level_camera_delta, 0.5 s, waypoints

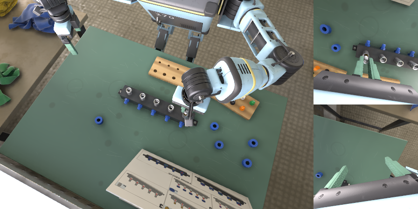R -337 636 534, 0 100 0, -5 0 100, 110. L 103 679 243, 0 100 0, -91 0 41, 14. Base. Camera 1628, -1 93 37, 100 1 0

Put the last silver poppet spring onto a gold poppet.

R500500500 L500506501500499500495 B499500500
